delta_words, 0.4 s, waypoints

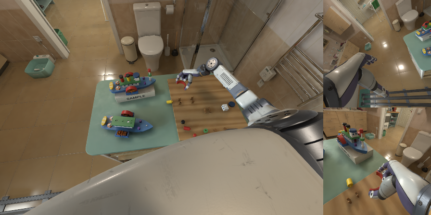R 128 618 526, -38 87 -32, -64 0 77, 41, tips 15 8 125, 15 85 125, 6 44 65, -10 41 58, -21 40 52. L -578 175 1, 0 100 0, 39 0 -92, 96, tips 15 12 123, 21 -106 124, 4 -106 125, -13 -107 122, -28 -104 102. Base. Head -23 60. Camera 707, 0 87 50, 100 0 0

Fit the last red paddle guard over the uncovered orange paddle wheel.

R left 71 up 43 near 63 tipaway 10 ccw 9 tipright 10 close 15t501520498i501480498m500501498r500501499l500500499 L right 0 B500500500 E501500
